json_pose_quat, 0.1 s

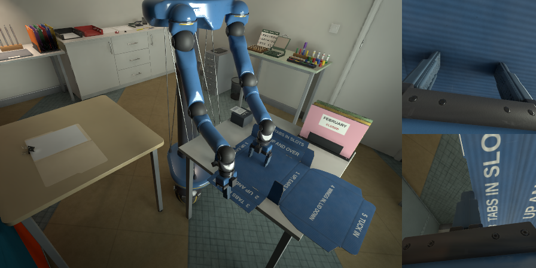R 622 -422 16, 21 -7 -97, 0 100 -7, 0. L 585 -100 15, 0 0 -100, 100 0 0, 93. Base. Camera 966 -985 856, -55 58 -60, 70 71 5
{"right": {"position": [0.622, -0.422, 0.016], "rotation": [0.108, -0.002, 0.993, -0.037], "gripper": 0.000}, "left": {"position": [0.585, -0.100, 0.015], "rotation": [0.000, 0.708, 0.706, 0.000], "gripper": 0.093}, "base": [0.000, 0.000, 0.000]}

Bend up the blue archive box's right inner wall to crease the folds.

{"right": {"position": [0.624, -0.417, 0.014], "rotation": [0.105, -0.002, 0.994, -0.033]}, "left": {"position": [0.583, -0.100, 0.002], "rotation": [0.001, 0.708, 0.707, -0.001], "gripper": 0.092}, "base": [0.000, 0.000, 0.001]}
